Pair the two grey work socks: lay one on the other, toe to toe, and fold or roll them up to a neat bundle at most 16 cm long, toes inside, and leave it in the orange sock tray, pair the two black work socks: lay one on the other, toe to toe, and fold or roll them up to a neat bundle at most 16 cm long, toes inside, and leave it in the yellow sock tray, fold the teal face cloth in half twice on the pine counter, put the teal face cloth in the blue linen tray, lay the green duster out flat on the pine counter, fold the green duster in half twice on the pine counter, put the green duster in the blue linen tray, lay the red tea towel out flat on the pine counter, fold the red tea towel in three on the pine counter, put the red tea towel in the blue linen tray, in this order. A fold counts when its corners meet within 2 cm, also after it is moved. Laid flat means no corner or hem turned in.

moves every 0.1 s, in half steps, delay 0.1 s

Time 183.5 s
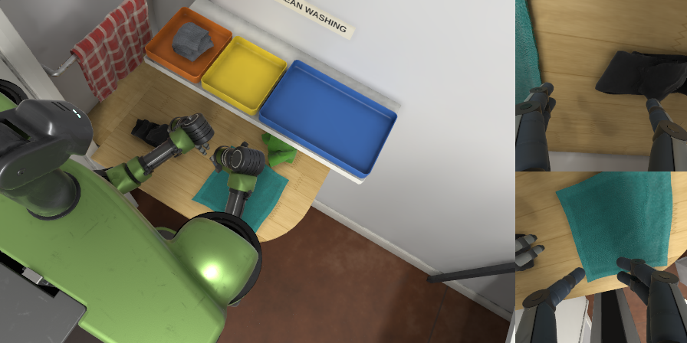C569 R511785356500600500577500437045t500468646i512530647m488530647e506762267 L476800392505599516411497546126t500575645i512425647m488426647e418761327

L474484500
L470486502
L468486502
L469486503
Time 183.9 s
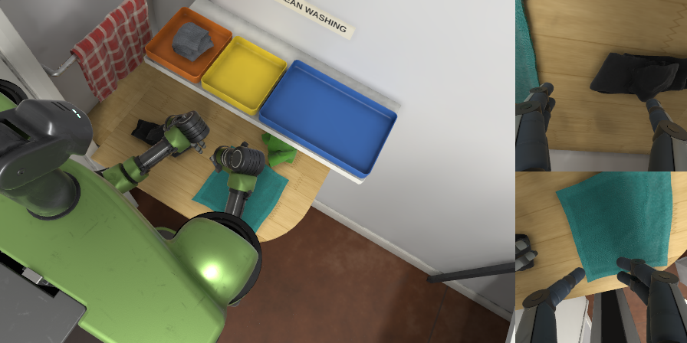C569 R511785356500600500577500437045t500468646i512530647m488530647e506762267 L472798393506599516411498546126t500575645i512425647m488426647e416761326

L469488503
L471488504
L471488504
L474488507
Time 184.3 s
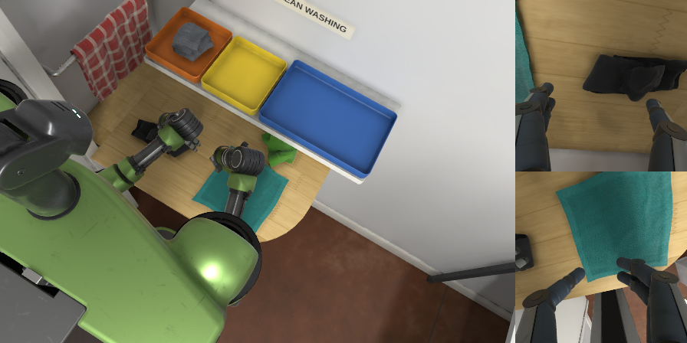C569 R511785356500600500577500437045t500468646i512530647m488530647e506762267 L467796393506599516411498546126t500575645i512425647m488426647e413761324

L477490507
L478492508
L482494506
L486494504
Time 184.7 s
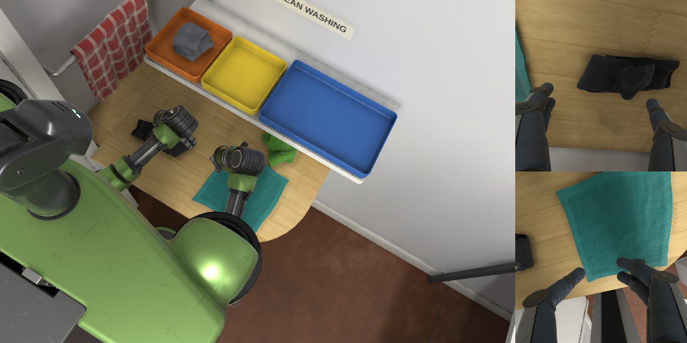C569 R511785356500600500577500437045t500468646i512530647m488530647e506762267 L464795395506599516411498546126t500575645i512425647m488426647e413762324

hold
L496498499
hold
hold
R501498498 L494498501t500491500i500509500m500509500
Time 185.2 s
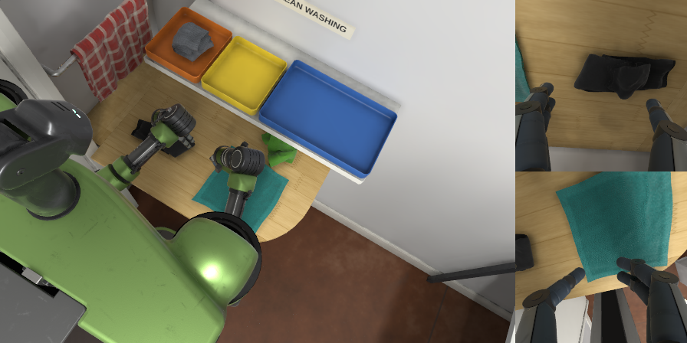C569 R511785356500600500577500437045t500468646i512530647m488530647e506762267 L462794395505599516411498546126t500575645i512426647m488426647e412762323

R503498497 L490498502t500487500i500512500m500512500
R505498497 L485498506t500488500i500511500m500511500
R507500495 L481500508497498500500t500489499i500510499m500510499
R509500492 L476500511t500488500i500511500m500511500
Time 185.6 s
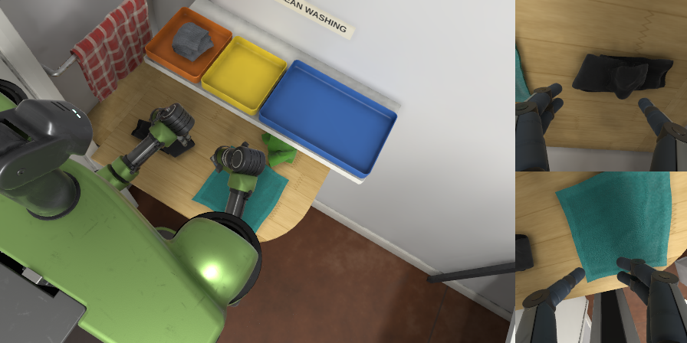C569 R511785356500600500577500437045t500468646i512530647m488530647e506762267 L460794396505599516411498546104t500561645i512440647m488440647e412762323

R510500490 L470500514494496501500t500488500i500511500m500511500
R512498492 L467500515t500487500i500512500m500512500
R512498492 L467500515494496501500t500488500i500511500m500511500
R512498492 L467500515t500488500i500511500m500511500
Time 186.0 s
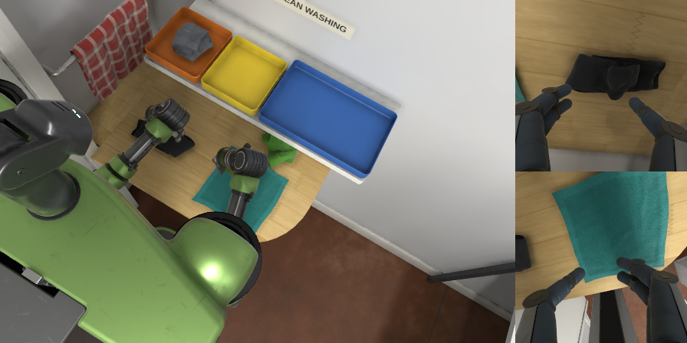C569 R513785355500600500577500437045t500468646i512530647m488530647e506762266 L456794398505599513410499544078t500547645i512452647m488452647e411762323

R510500490 L467500515496496499500t500488500i500512500m500512500
R512500492 L467502515497496500500t500488500i500512500m500512500
R512500492 L466502513496496502500t500488500i500512500m500512500
R512498492 L467502512496496502500t500489500i500512500m500512500
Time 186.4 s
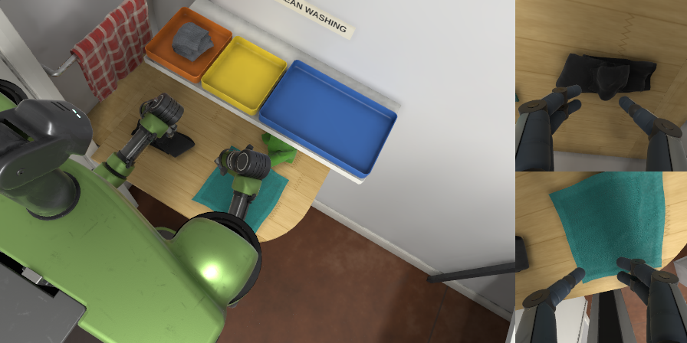C569 R515785354500600500577500437045t500468646i512530647m488530647e506762266 L452795401505599511409500542050t500533645i512466647m488466647e411762323

R510498490 L469502513494496501500t500495500i500511500m500511500
R510498490 L469502513494496501500t500496500i500506500m500506500
R510500490 L469502513496496499500t500497499i500502499m500502499
R512500492500502500500 L469504513t500490497i500506498m500506498
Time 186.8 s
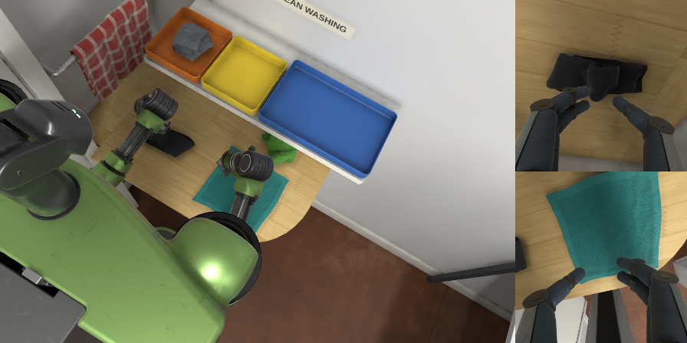C569 R517785353500600500578500437045t500468646i512530647m488530647e505762265 L447795403504600508409501540031t500525645i512477647m488477647e411762323

R511500493 L469506513496498499500t500497499i500503499m500503499
R509498492 L467508512496498499500t500495499i500506499m500506499
R509498492500502500500 L467510512496498499500t500504502i500498501m500498501
R509500492 L469512513496498499500
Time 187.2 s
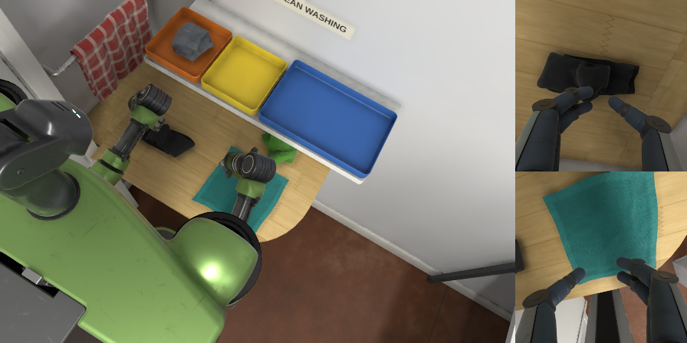C569 R519785352500600500577500436045t500468646i512530647m488530647e505762265 L441797405505600505408502539021t500519644i512481646m488481646e411762324

R511500493500502500500 L470512512496498499500i500497501
R509500492500502500500 L470514512496498499500
R510498490 L470514512
R510498490500502500500 L470516512497498497500
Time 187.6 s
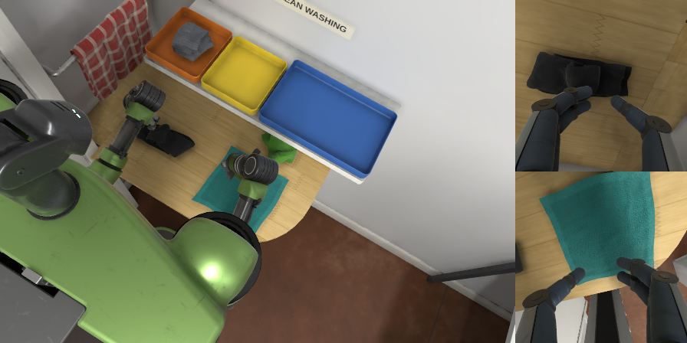C569 R520785351500600500576500435045t500468646i512530647m488530647e505762264 L437799407505600503408504538027t500523646i512478646m488478646e411762324

R512498492 L470516509496498499500
R511500493500502500500 L472516509496498499500
R508500494 L475516508
R505500494500502500500 L481512508498498499500
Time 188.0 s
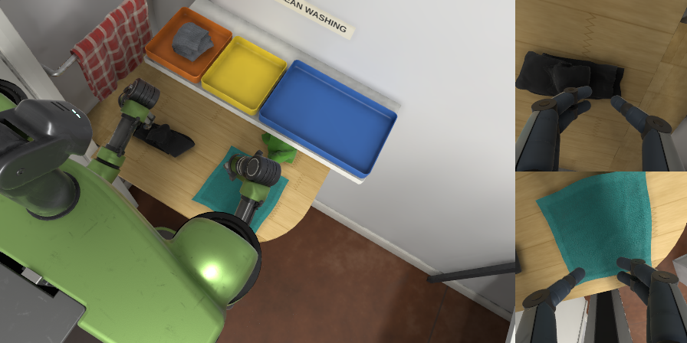C569 R522785350500600500576500435045t500468646i512530647m488530647e505762264 L433801409506600501407505537027t500523646i512478646m488478646e411762324

R504498495 L483510505
R503498497
hold
hold
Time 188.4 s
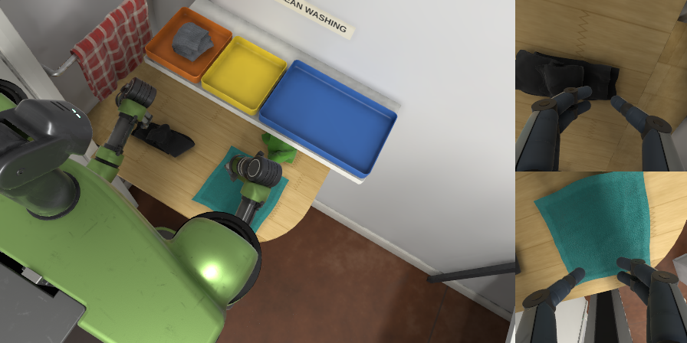C569 R523785350500600500575500434045t500468646i512530647m488530647e505762264 L430803410507600500407506537027t500523646i512478646m488478646e411762324

hold
L500504497t500502500i500498500m500498500
L501510498498502499500
L501518498
L501526498496502499500
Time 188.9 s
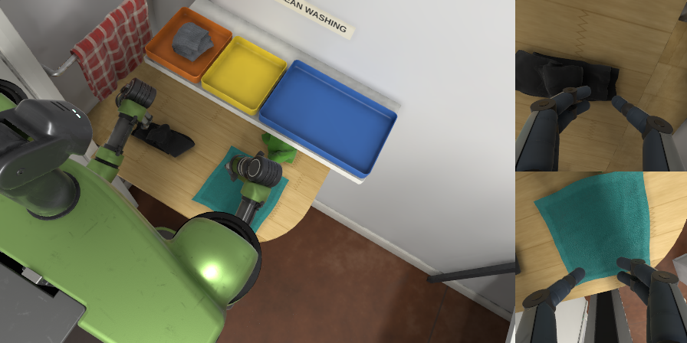C569 R523785350500600500575500434045t500468646i512530647m488530647e505762264 L430804410507600500407506537030t500524646i512477647m488477647e411762324

L503534497
L503540497496502499500
L503542497
L500544497
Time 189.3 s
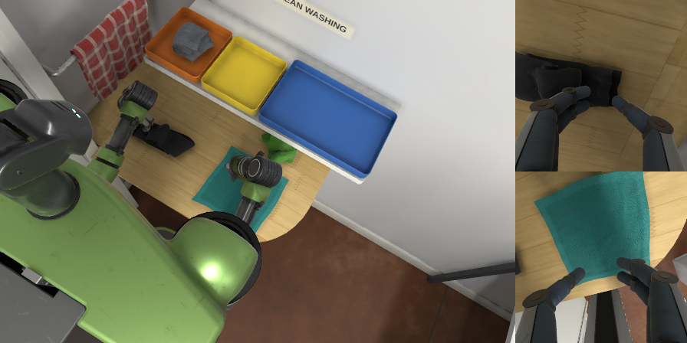C569 R523785350500600500575500434045t500468646i512530647m488530647e505762264 L431810410507600498408508538031t500524646i512477647m488476647e411762324

L500540497498502499500
L500536497
L500530497
L498522499500500500500
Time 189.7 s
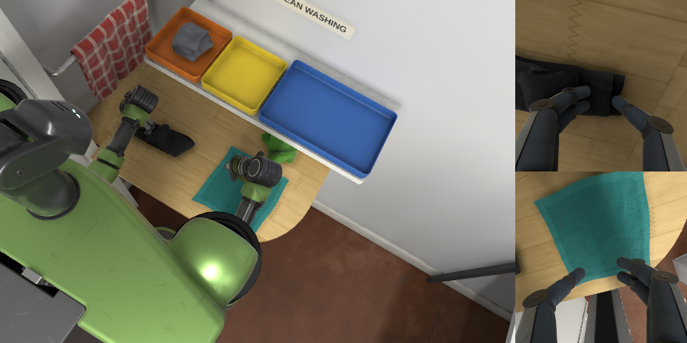C569 R523785350500600500575500434045t500468646i512530647m488530647e505762264 L431816409508600497408508538031t500524646i512477647m488476647e411762324

L498514499
hold
hold
hold
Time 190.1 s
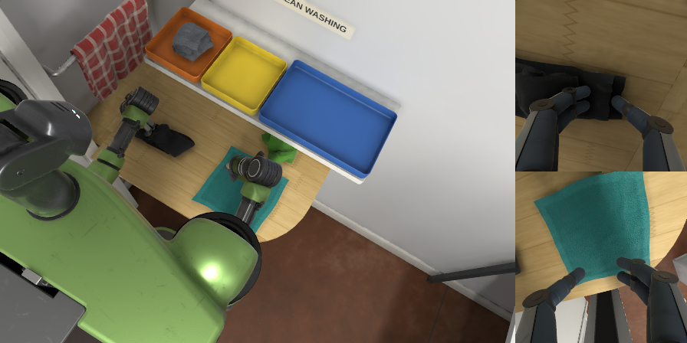C569 R523785350500600500575500434045t500468646i512530647m488530647e505762264 L431818410507600497408508538030t500524645i512476647m488476647e411762324

hold
L503504497t500500501i500501500m500501500
Lt500495499i500505499m500505499
L505506497t500498500i500503500m500503500
Lt500495499i500504499m500504499
L505504497t500485494i500512496m500512496
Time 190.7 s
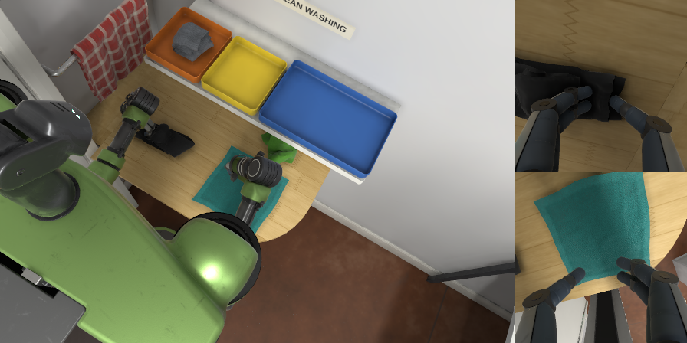C569 R523785350500600500575500434045t500468646i512530647m488530647e505762264 L431818409507600497408508538024t500520645i512479646m488479646e411762324

L504504495t500474488i500521492m500520492
L504502495t500475487i500522492m500521492
L504500495i500516494m500516494
Lt500486493i500514494m500515494
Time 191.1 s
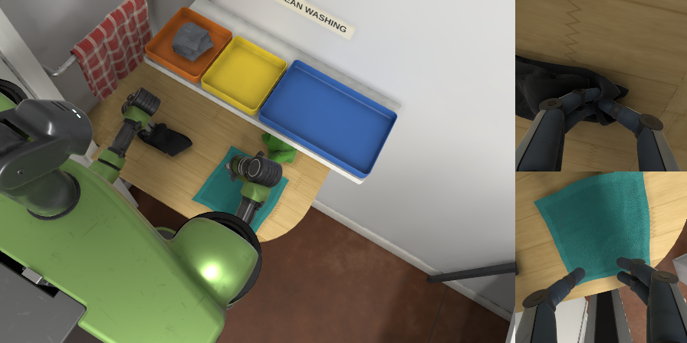C569 R523785350500600500575500434045t500468646i512530647m488530647e505762264 L432818409508600497408508538000t500504638i512491642m488490642e411762324

L504500495t500485493i500514494m500515494
Li500514494m500515494
L505500497t500484492i500515493m500516493
Lm500517493
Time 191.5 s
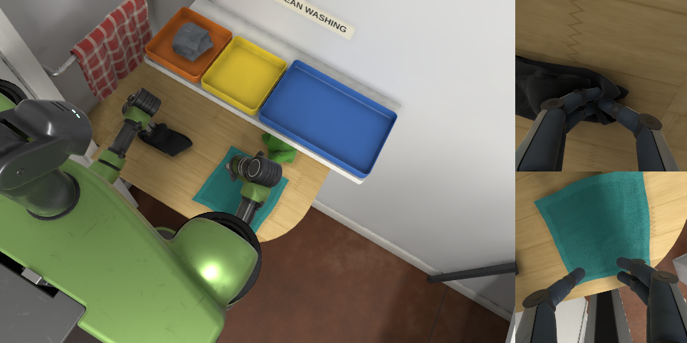C569 R523785350500600500575500434045t500468646i512530647m488530647e505762264 L433818409508600497408508538000t500504639i512492643m488491644e411762324

Li500516493
Lt500483491
Lm500518492
Li500517492
Lt500482490
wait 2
L500496497m500519491
L500490497
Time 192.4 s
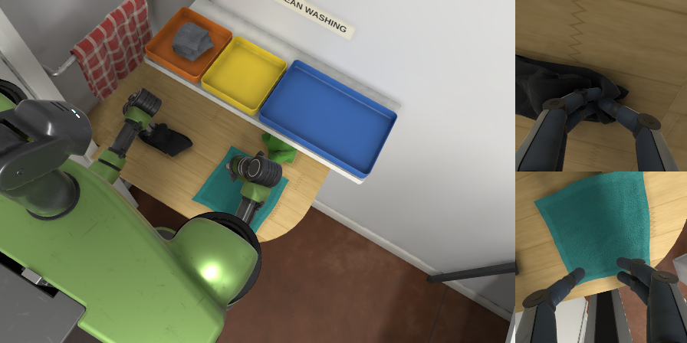C569 R523785350500600500575500434045t500468646i512530647m488530647e505762264 L433818409508600497408508538000t500504640i512492644m488491645e411762324

L500480497
L503472497i500518491
L505462497504500501500
L508456494507500503500
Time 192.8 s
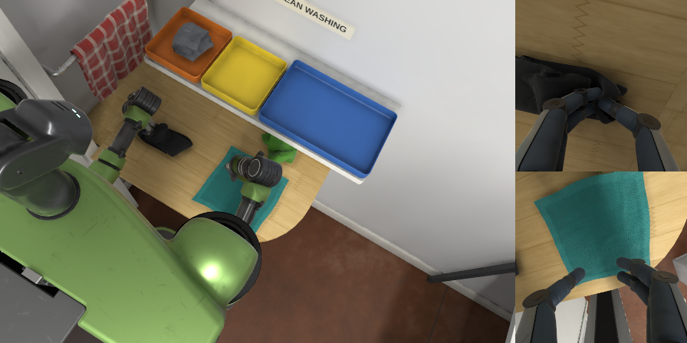C569 R523785350500600500575500434045t500468646i512530647m488530647e505762264 L433815408508600497408508538000t500504640i512492644m488491645e411762324

L511452493509500505500t500481489
L515452491509500505500
L518454491510500503500
L520458488510500503500
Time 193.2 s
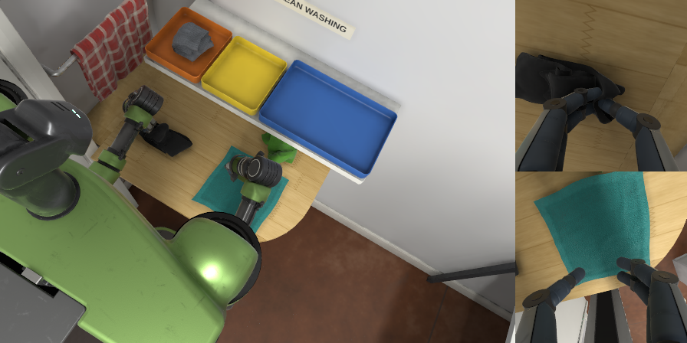C569 R523785350500600500575500434045t500468646i512530647m488530647e505762264 L435807408505600502408504539000t500504640i512492644m488491645e410762323

L523460488510500503500
L527464486
L533466485506500502500
L537470483504502501500
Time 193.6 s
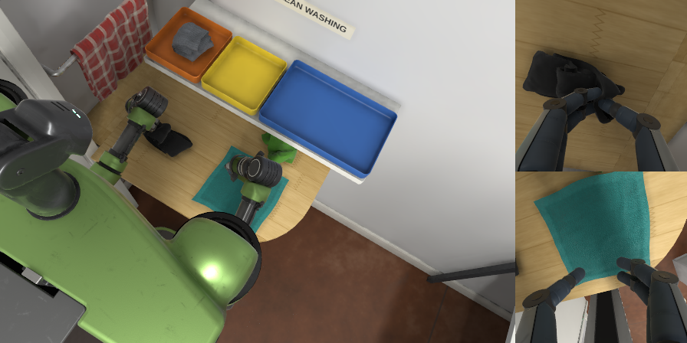C569 R523785350500600500575500434045t500468646i512530647m488530647e505762264 L439802406504600507408501539000t500504640i512492644m488491645e410762322

L541474484504502501500
L542480483504502501500
L542486483506502499500
L544492481
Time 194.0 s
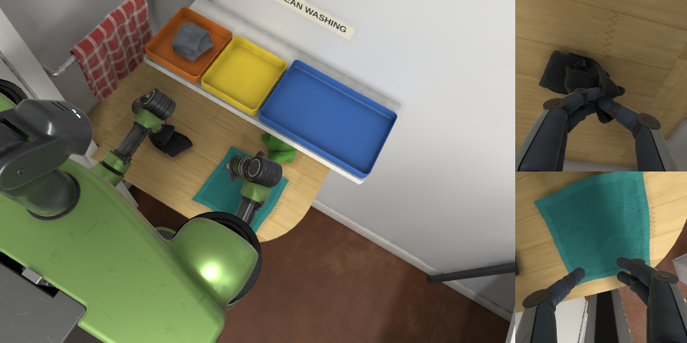C569 R523785350500600500575500434045t500468646i512530647m488530647e505762264 L446798404503600509408499540000t500504640i512492644m488491645e411762323

L544496481504502498500
L544498481
L545500480503502500500
L545500480504502498500
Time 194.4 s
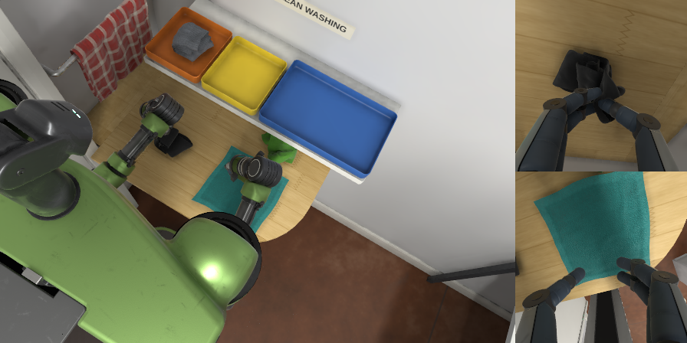C569 R523785350500600500575500434045t500468646i512530647m488530647e505762264 L453798401504599511409499541000t500504640i512492644m488491645e412762324

L544500481
L544500481
L541502482501502498500
L541508482
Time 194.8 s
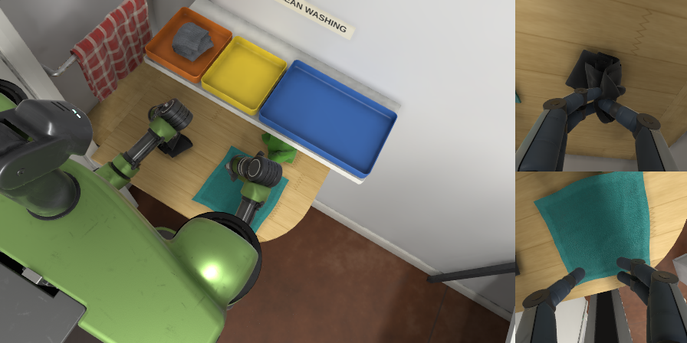C569 R523785350500600500575500434045t500468646i512530647m488530647e505762264 L459798399504599513409499541000t500504640i512492644m488491645e413762324

L539514483
L538520485500502500500
L534524484
L530524486500502500500
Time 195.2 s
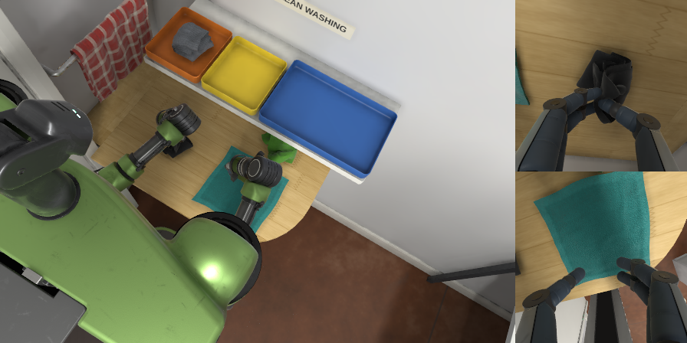C569 R523785350500600500575500434045t500468646i512530647m488530647e505762264 L466801396504599513409498542000t500504640i512492644m488491645e415761326

L523520488
L518516491
hold
L505506497
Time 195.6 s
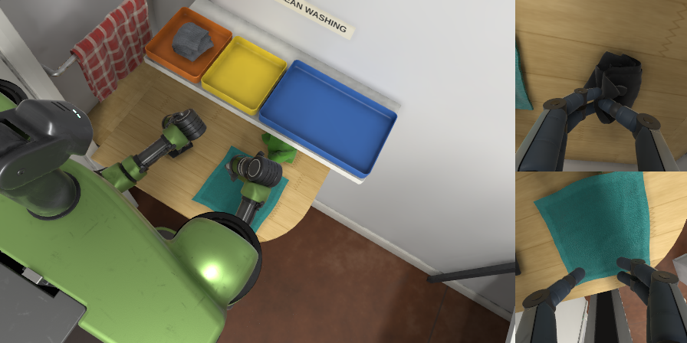C569 R523785350500600500575500434045t500468646i512530647m488530647e505762264 L469804395504599513410498543000t500504640i512492644m488491645e416761326

hold
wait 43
L500500497
L501502498
L501506498502502501500
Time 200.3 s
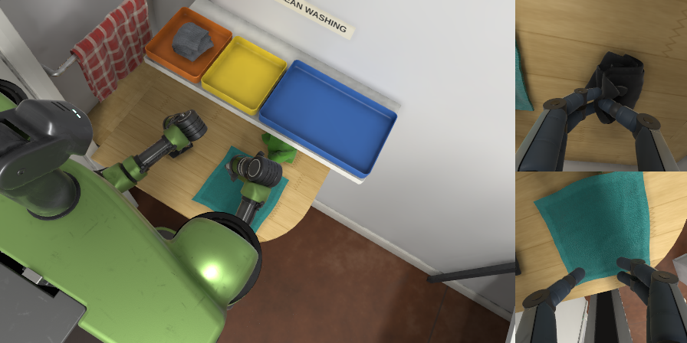C569 R523785350500600500575500434045t500468646i512530647m488530647e505762264 L470804394504599513410499543000t500504640i512492644m488491645e416761326

L503510497
L503514497
L504518495500502500500
L505518497
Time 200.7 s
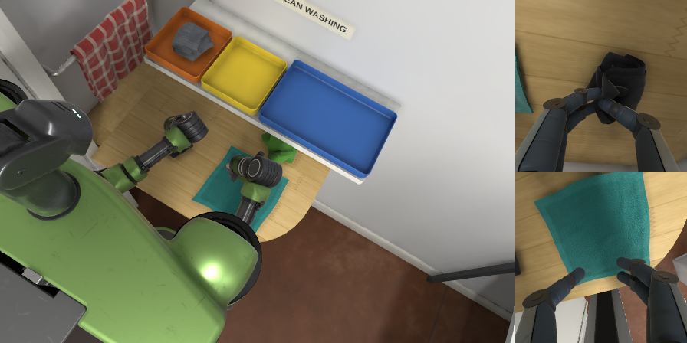C569 R523785350500600500575500434045t500468646i512530647m488530647e505762264 L470806394504599513410498544000t500504640i512492644m488491645e416761326

L505516497
L503512497
L503508497
L504506495t500488494i500512494m500513494
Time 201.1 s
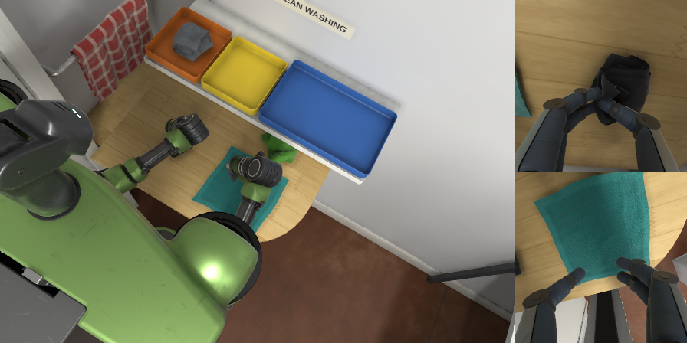C569 R523785350500600500575500434045t500468646i512530647m488530647e505762264 L471809394504599513410498544000t500504640i512492644m488491645e416761326

L509504495t500502501i500500499m500502499
L513504493t500512505i500492502m500493502
L513504493t500515505i500490502m500492502
L515504491t500516504i500489502m500490501
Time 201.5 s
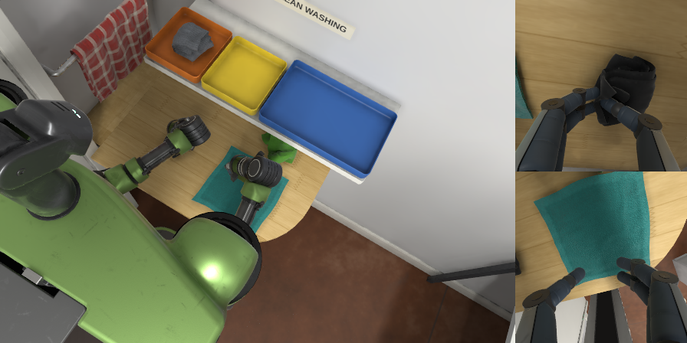C569 R523785350500600500575500434045t500468646i512530647m488530647e505762264 L473810393504599513410498544005t500511643i512488645m488488646e417761327

L513504490t500510502i500494501m500494501
L513504490t500504500i500496500m500496500
L513504490t500502500i500496500m500496500
L515504491i500497500
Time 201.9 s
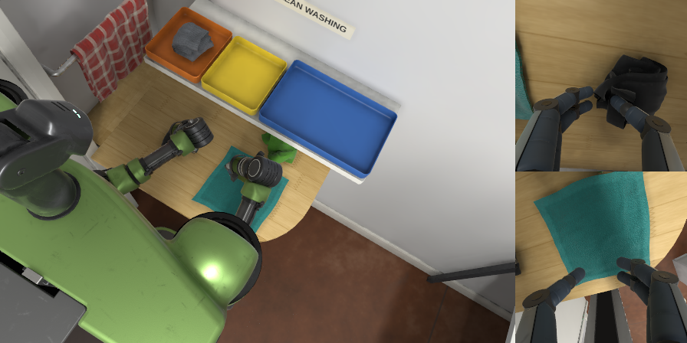C569 R523785350500600500575500434045t500468646i512530647m488530647e505762264 L475810392504599513410498544025t500522646i512480646m488480647e418761327

L515502491t500503500i500496500m500496500
L515502491
L515502491t500504500i500497500m500497500
L515504491i500497500m500497500
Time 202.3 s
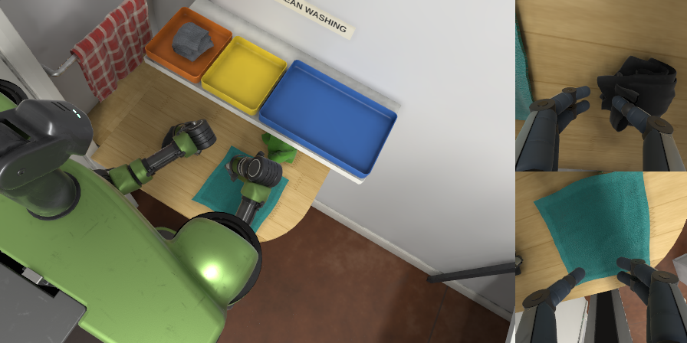C569 R523785350500600500575500434045t500468646i512530647m488530647e505762264 L477811391504599513410498544032t500525646i512476646m488476647e419761328

L515504491t500504500i500496500m500496500
L515504491
L513502493
L509502495
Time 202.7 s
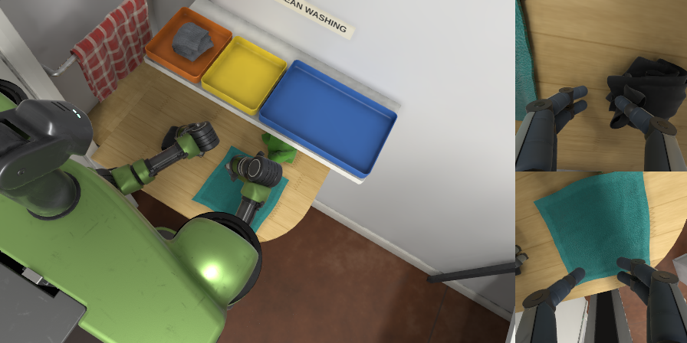C569 R523785350500600500575500434045t500468646i512530647m488530647e505762264 L480812390504599513410498544039t500529646i512472647m488472647e420761328

hold
hold
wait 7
L504498495500502500500
L509496492
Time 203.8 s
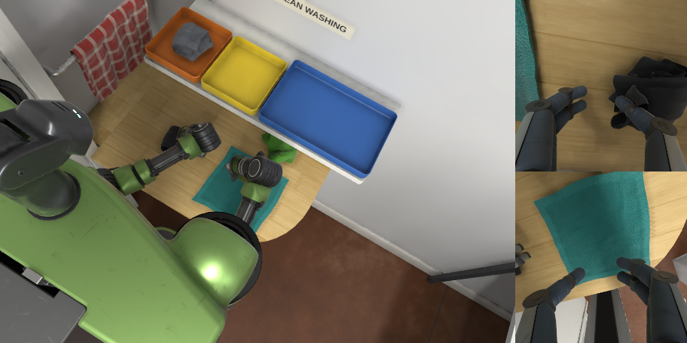C569 R523785350500600500575500434045t500468646i512530647m488530647e505762264 L481812389504599513410498544040t500529646i512472647m488472647e421761328

L514492489500504500500
L519488487502506501500
L514482489502506501500
L510476490503508500500
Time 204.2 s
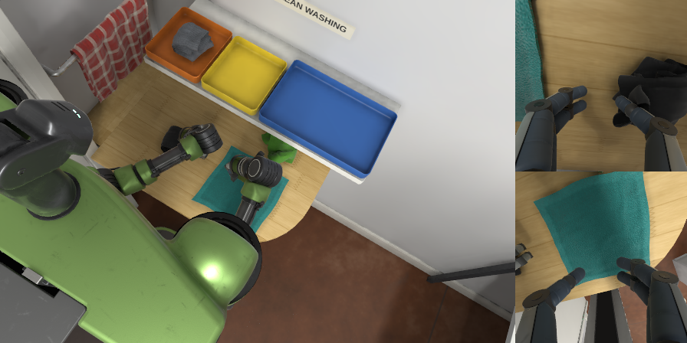C569 R523785350500600500575500434045t500468646i512530647m488530647e505762264 L483811388504599513411498546040t500529646i512472647m488472647e422760329

L504468495504506498500
L498462496506506499500
L494456498506506499500
L493456497506506499500
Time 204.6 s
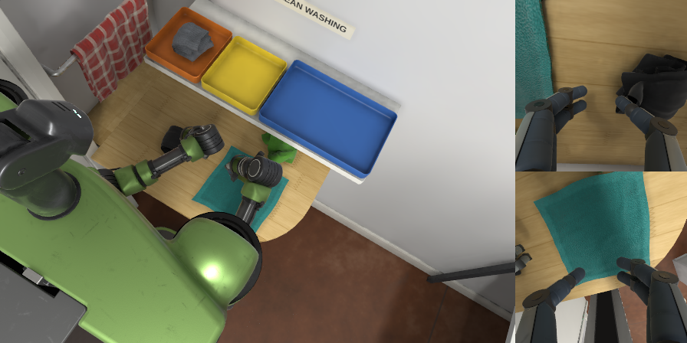C569 R523785350500600500575500434045t500468646i512530647m488530647e505762264 L484806387505599515413497549040t500529646i512472647m488472647e422761328

L491458498506506499500
L491464498
L486468499503502500500
L479472501
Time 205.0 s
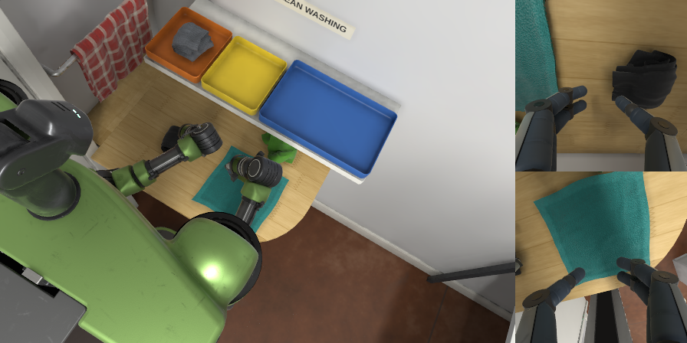C569 R523785350500600500575500434045t500468646i512530647m488530647e505762264 L483800387506598518414496551040t500529646i512472647m488472647e421761327

L471474504
L465478508
L461480510500498500500
L458482510t500504500i500496500m500496500
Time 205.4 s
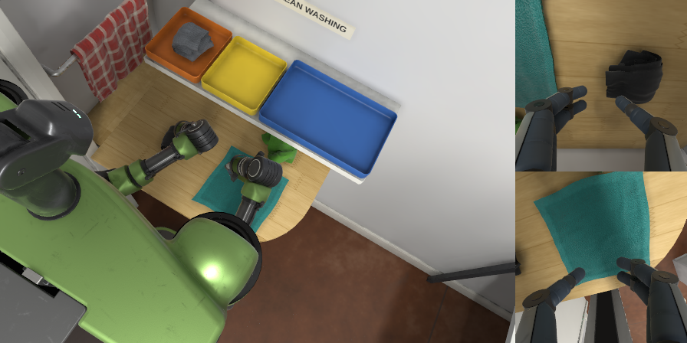C569 R523785350500600500575500434045t500468646i512530647m488530647e505762264 L480796388506598518414496552040t500529646i512472647m488472647e418761326

L458484510500498500500t500512500i500488500m500488500
L460488511t500520500i500480500m500480500
L461490513500498500500t500525500i500475500m500475500
L463492514498496499500t500527500i500473500m500473500
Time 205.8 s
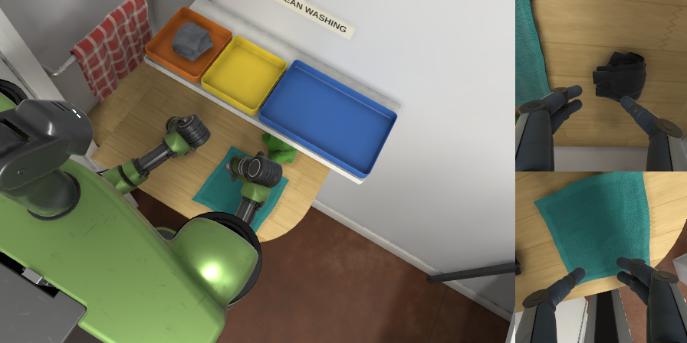C569 R523785350500600500575500434045t500468646i512530647m488530647e505762264 L473794390506598518414496551069t500544646i512458647m488458647e415761324

L465494515t500527499i500472499m500473499
L469496513497498500500t500518499i500481499m500484500
L476498511m500490499
L481498508499498502500
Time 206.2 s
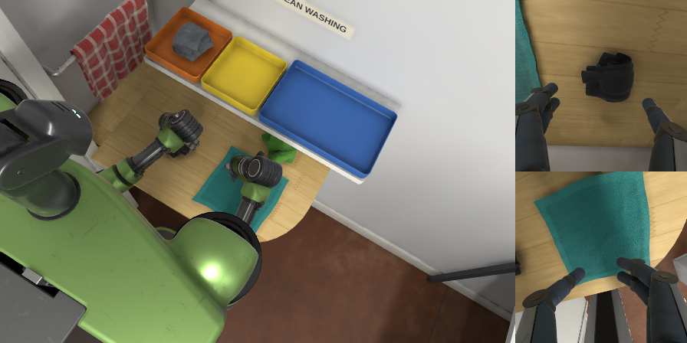C569 R523785350500600500575500434045t500468646i512530647m488530647e505762264 L467793392506598517413497549126t500574646i512427646m488429647e413762324

L488498506
hold
hold
hold
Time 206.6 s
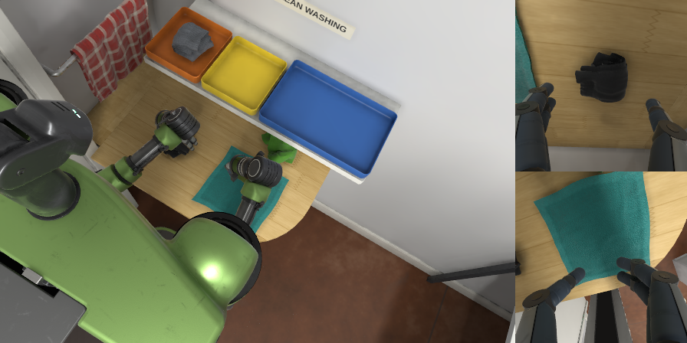C569 R523785350500600500575500434045t500468646i512530647m488530647e505762264 L466793393505599516413497549126t500575645i512426646m488426647e413762324

hold
L498504499
L499510502497500500500
L498520506494500501500
L497530510493500502500
